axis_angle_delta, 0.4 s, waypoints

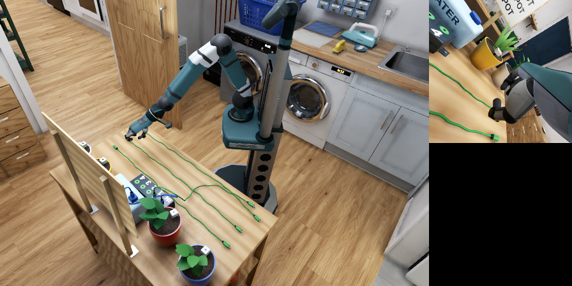R 571 272 108, 36 -1 -93, 72 63 28, 14, tips 18 27 107, 17 67 108, 6 44 74. Base. Camera 170 1245 1038, 1 -73 -69, -100 -6 4

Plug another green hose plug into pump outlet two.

position: 6.5 -9.2 -7.7; rotation: -0.90 -0.18 0.40 28.6; gripper: 1.4; thumb: 0.0 0.0 0.0; index: 0.0 0.0 0.0; middle: 0.0 0.0 -0.1
base: 0.0 0.0 0.0
